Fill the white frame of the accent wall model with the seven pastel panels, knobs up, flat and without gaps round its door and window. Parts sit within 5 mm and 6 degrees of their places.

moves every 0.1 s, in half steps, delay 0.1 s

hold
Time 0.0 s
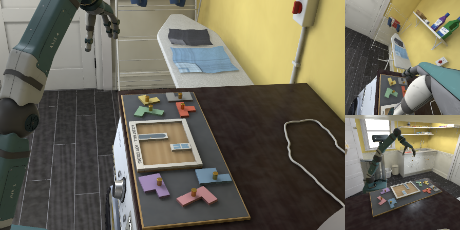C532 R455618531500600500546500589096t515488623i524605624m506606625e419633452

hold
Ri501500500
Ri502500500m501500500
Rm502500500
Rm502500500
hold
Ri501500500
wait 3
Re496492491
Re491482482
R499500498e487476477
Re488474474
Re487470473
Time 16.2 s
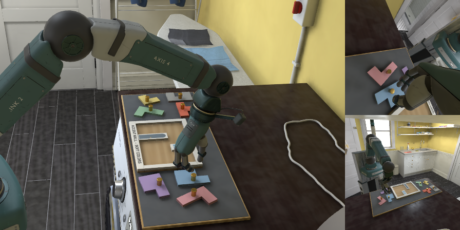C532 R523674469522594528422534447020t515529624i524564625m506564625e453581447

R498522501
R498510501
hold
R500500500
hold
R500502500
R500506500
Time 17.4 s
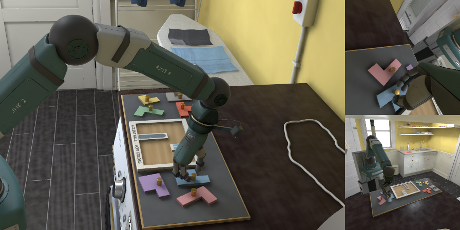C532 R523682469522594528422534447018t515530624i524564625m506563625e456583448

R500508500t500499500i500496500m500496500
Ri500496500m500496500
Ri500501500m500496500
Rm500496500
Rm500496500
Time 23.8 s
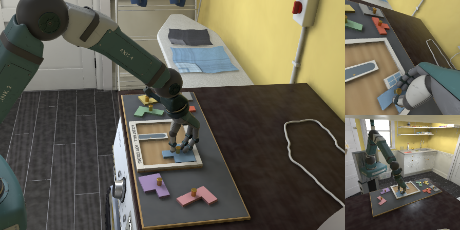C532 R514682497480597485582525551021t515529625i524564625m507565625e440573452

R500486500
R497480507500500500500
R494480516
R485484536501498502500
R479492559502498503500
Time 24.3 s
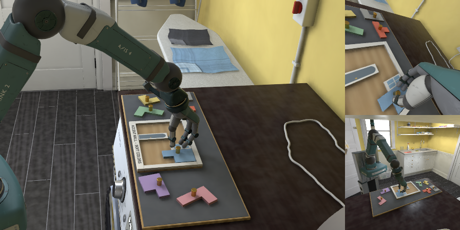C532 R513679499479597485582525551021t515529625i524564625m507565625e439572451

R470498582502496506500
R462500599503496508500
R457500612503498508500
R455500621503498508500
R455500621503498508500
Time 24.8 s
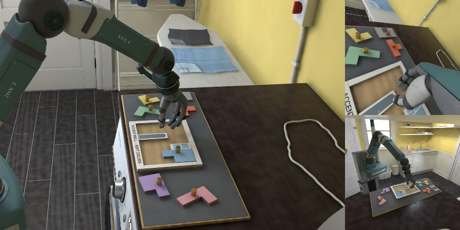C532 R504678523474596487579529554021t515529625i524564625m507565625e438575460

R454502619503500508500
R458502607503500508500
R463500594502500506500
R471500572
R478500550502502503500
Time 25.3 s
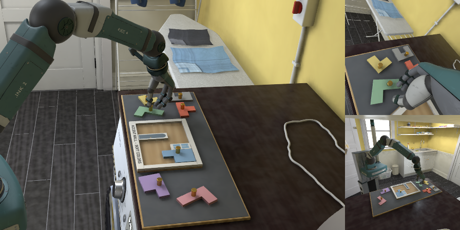C532 R493678551467594488576534555021t515529625i524564625m507565625e438584475

R487500528
hold
hold
hold
R500506500
R503514501
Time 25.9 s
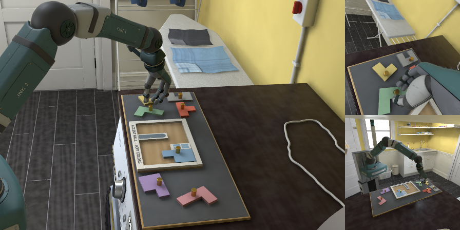C532 R491678556466593489576534555021t515529625i524564625m507565625e438587479

R503520501
R503524501t500507500i500495500m500495500
R502522499
R502518499t500506500i499495500m500495500
Rt500501499i499495500m500495500
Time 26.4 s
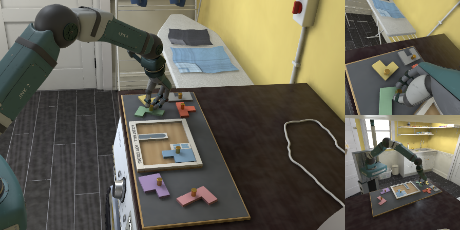C532 R492683557466593489576534555011t516534625i524560625m507561625e439589480

Ri500495500m499500500
Rt500503499i500498500m500499500
Rt500508498i500500499m500498499
Rt501512497i499498498m500496498
Rt500510498i499498499
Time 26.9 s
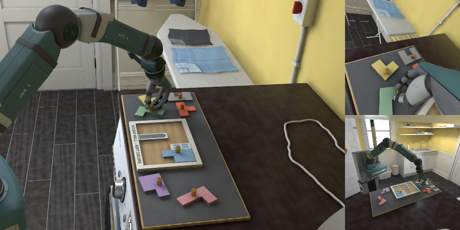C532 R492684556466593489576534555009t515534625i524557625m507559625e439589480

hold
R500492500t500508498
R499480498
R502470492499498498500
R507466481499494496500
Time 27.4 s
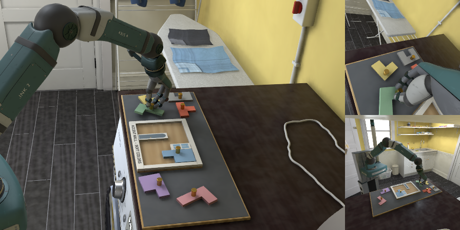C532 R492681556466594489576534555007t515536624i524557625m507559625e439588479

R519474452499484491500
R529486421497476485500
R541492394496468479500
R545496379495464474500
R546498377492464474500
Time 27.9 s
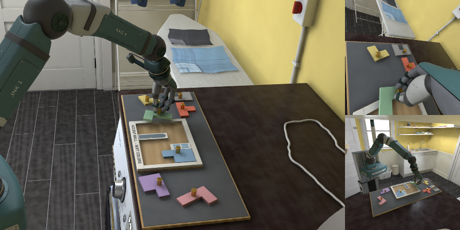C532 R499677537482597481567526569007t515536624i524558625m507559625e437580470

R541500384491468475500i499496499
R534500406491474479500
R525500433493482486500
R516500463495490492500
hold
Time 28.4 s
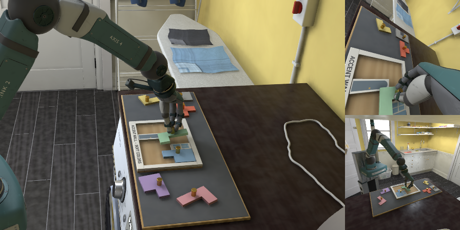C532 R509677513506596474554519582007t515536624i523557626m507559625e435572457

hold
R502500499
hold
R499502498502502499500
R499504498502502496500
R499504498502500496500
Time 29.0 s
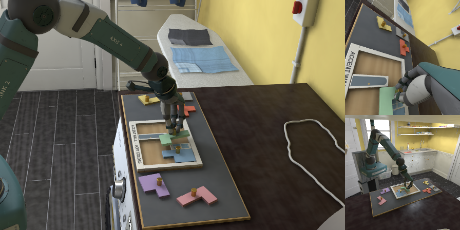C532 R509677512507596474553519582007t515536624i523557626m507559625e435571456

R499504498502500496500
R499504498
R500506500
R500506500
R498506501
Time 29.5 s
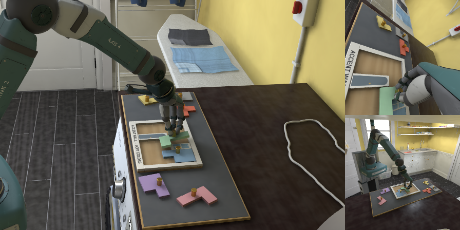C532 R509678512509596475554516583007t515536624i523557626m507559625e435571456

R499506503
R501506504
R501508502500500500500
R500510500
R500512500
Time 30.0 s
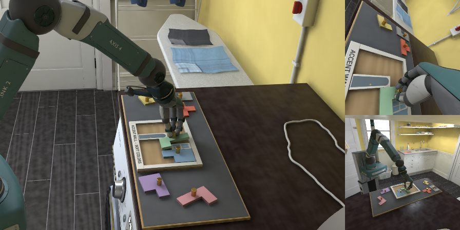C532 R509680512509597475554516583007t515536624i523557626m507559625e435572456

R501510502
R504508499
R505508497
R504506495
R504504495
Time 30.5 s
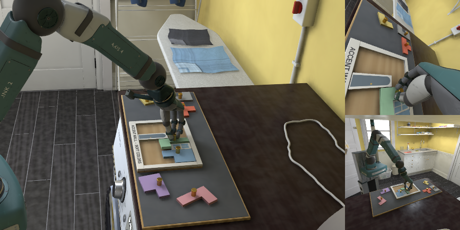C532 R510683512509596475554516583006t515537624i523556625m506558624e437573457

R505500497
R503498498t501505499m500498500
R503498498500500500500t500502500i500499500m500499500
R501496497t500499500i500501500m500501500
Rt500497500i500503500m500503500
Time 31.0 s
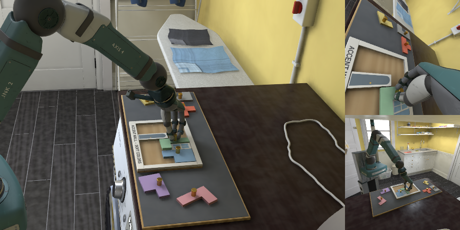C532 R510683512509596475554516583006t515536625i523557625m507558625e437573457

Rt500495500i500505500m500505500
Rt500494500i500507500m500506500
Ri500507500m500503500
Ri500503500
Rt500507500i500495500m500496500
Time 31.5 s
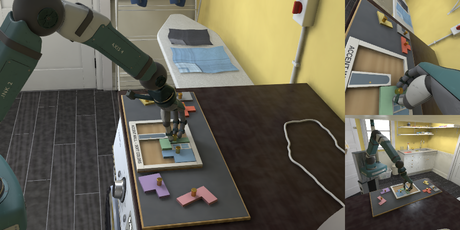C532 R510682512509596475554516583020t515530625i524564625m507565625e437573457

R501500502t500507500i500495500
R501498502t500506500i500494500m500495500
R501498502t500506500i500494500m500495500
Rt500501499i500494499m500495500
R499498503t500503499i500498499m500499500
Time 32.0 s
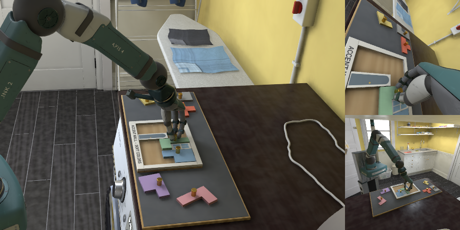C532 R510682512509596475554516583009t515536625i524559626m507559625e437573457

R498496504t501507498i499498499m500499499
Rt501512496i499497498m500498498
R498500501t501512496i499495498m499496498
R500504500
R501504497t501509497i499494498m500495498
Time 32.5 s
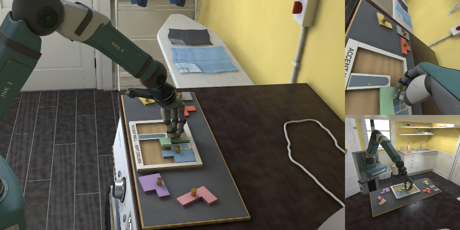C532 R510682513509596475554516583005t515539624i524558625m506559625e437573457

R501504497
R501504497m500496498
R501504497
R501502497t501506498i499496499m500497499
R501500497t500502500i500499500m500499500
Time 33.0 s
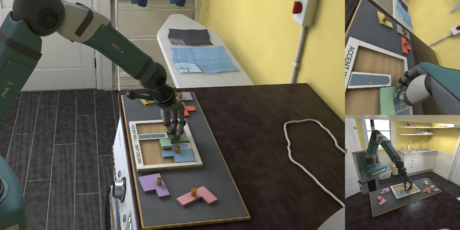C532 R510682512509596475554516583004t515539624i524558625m506558625e437573457

Rt500499500i500501500m500501500
Rt500497500i500503500m500503500
Rt500495500i500505500m500505500
R500498500t500492500i500506500m500507500
R500498500t500494500i499503500m500504500
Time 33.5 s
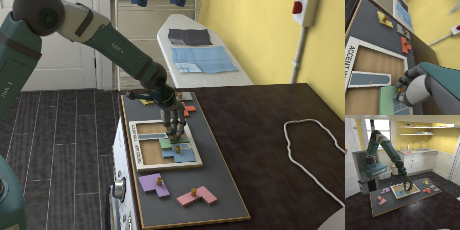C532 R510682512509596475554516583011t515535624i525561625m506561625e437573457

Rm500501500
hold
R500494500
R500486500
R501476497
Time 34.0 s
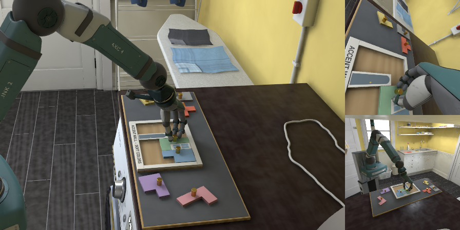C532 R510682512509596475554516583020t515530624i524564625m506564625e436572457

R500466493
R496466476499506503500
R491474451497512507500
R486484421495518511500
R482494397494522513500
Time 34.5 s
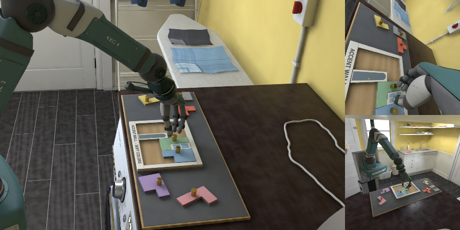C532 R509675506506596474557518580020t515530624i524564625m506564625e433569452

R480500379495528515500
R480500372494532516500
R482502378494532516500
R483506391495528515500
R487510415498522511500
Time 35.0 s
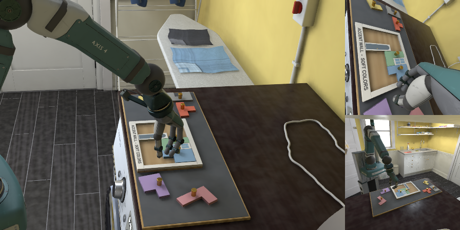C532 R503674477487595472572529563020t515530624i524564625m506564625e426564441

R495514446497514507500
R499516469
R501514487498502501500
R501510497
hold
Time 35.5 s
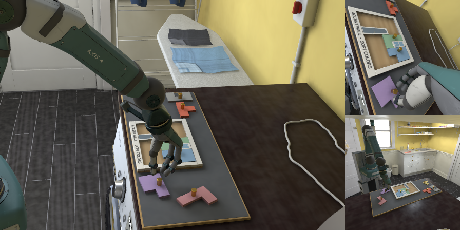C532 R501677464478593472577534554020t515530624i524564625m506564625e426563438

R502500499500500500500
R502500499
hold
R500504500
R502510499
R503516498
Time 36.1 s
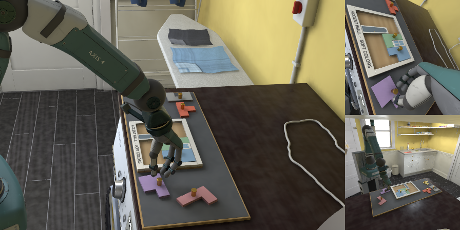C532 R501678464478593472577534553020t515530624i524564625m506564625e427563438

R503522498
R502524499t500505500i500495500m500496500
R500520500
R500512500i500495500m500496500
Rt500504500i500495500m500496500
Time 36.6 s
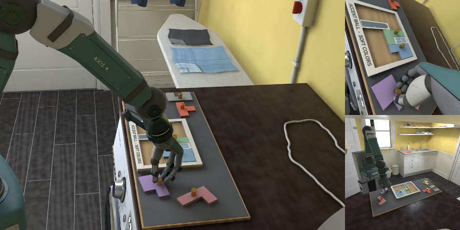C532 R501683464478593472577534553013t515533624i524561625m506561625e431565439

R500502500t500499500i500499500m500496500
Ri500501500m500496500
Rm500495500
R500500500m500498500
Rt501505499i500497499
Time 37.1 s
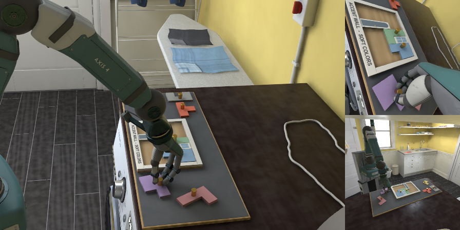C532 R501684464478593472577534553010t515532624i524559626m506556625e431565439

R500496500t501509498i499496499m500499499
R500488500t500506499m500500499
R501480502500502500500t500506499i499496499m500498499
R501474504
R497474521503502498500m500497499
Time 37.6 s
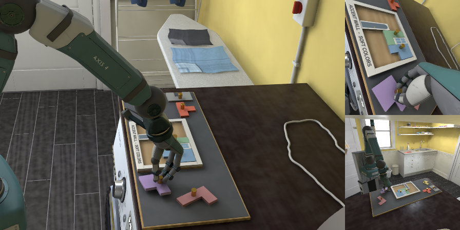C532 R501682464478593472578534553008t515535624i524558626m506556625e430565439

R495478547508506497500
R491486573512510497500
R488494594516512495500
R487500604518514495500
R485500605519514497500
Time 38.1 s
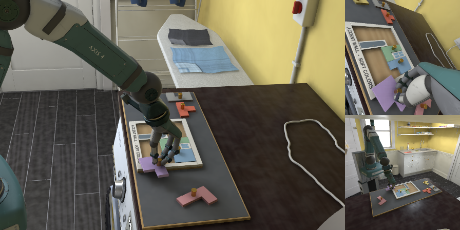C532 R500677478479596481582528550007t515535624i524558625m506556625e426564441

R487500593518512498500t501507498i499495499
R488500573513510498500m500497498
R492500546510508501500t501508498i499494498m500496498
R495500522t500506498
Ri499495498m500497499
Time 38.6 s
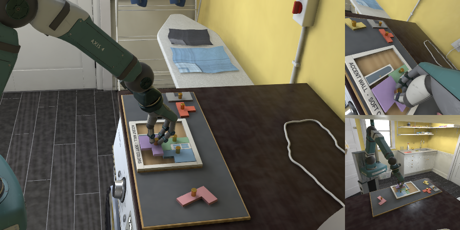C532 R497677500479598496587520545007t515535624i524558626m507555625e427565447

hold
hold
Rt501506499
R500500500
R503504501498502504500
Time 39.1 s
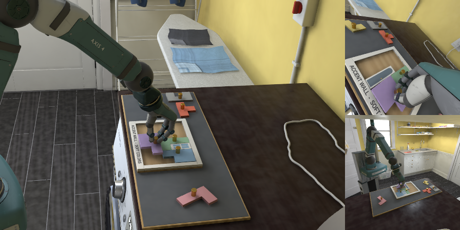C532 R497677501479598497587520544007t515534624i524557625m507555625e427565448

R504508502496504508500
R504510502495504511500
R504510502495504511500
R503508501
R502508499
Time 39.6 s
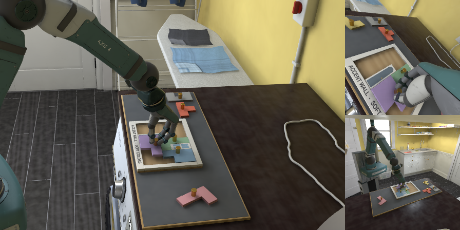C532 R498679501472596494587527541007t515534625i524557625m507555625e430567450

R503506498
R503506498
R503506501
R503506501
R501506502
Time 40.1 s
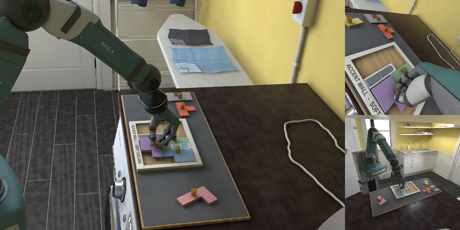C532 R498681501472596494587528541007t515534625i524557625m507555625e432568450

R497506502
R495506503
R497504502t501505498i500497499m500499499
Rt500502499i500499500m500499500
R498500501t500499500i500501500m500501500
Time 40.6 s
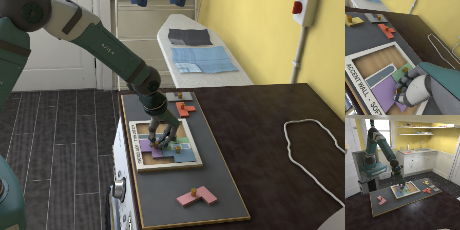C532 R498682501472596494587528541007t515534625i524557625m507555625e432568451

Rt500497500i500504500m500504500
Rt500496500i500506500m500506500
Rt500495500i500507500m500509501
Rt500498500i500504500m500506501
R500498500
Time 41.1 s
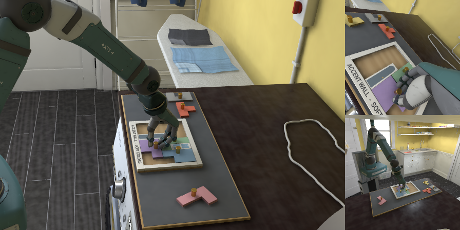C532 R498682501472596494587528541020t515529625i524564625m507562625e432568451

R502490499501502502500
R502480496501508502500t500501500
R507472488502518506500
R511470481503532512500
R517480472505546516500
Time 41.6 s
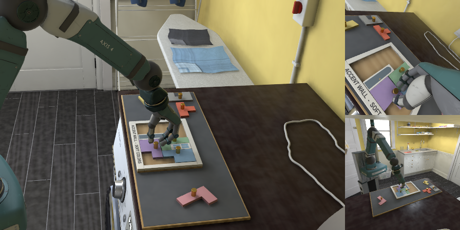C532 R498678500468595498589531533020t515529625i524565625m507564625e431567450

R519492464508558519500
R524498456507572522500
R525500447507582524500
R526502442505590526500
R527502439505598526500
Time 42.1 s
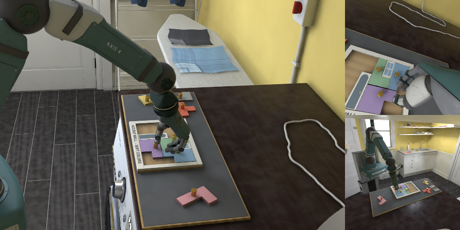C532 R503676490459587528585548478020t515529625i524565625m507564625e433567446

R528502436502604525500
R525502436498606526500
R526500437495608525500
R525500440491606523500
R525500443490602521500
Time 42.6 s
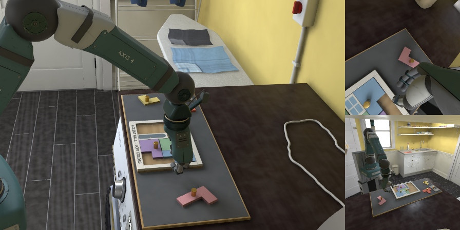C532 R511676475485580558519560422020t515529625i524565625m507564625e439569442

R523500447486598519500
R520498454483592518500
R519498459482584517500
R520500465483574514500
R518502469483564511500
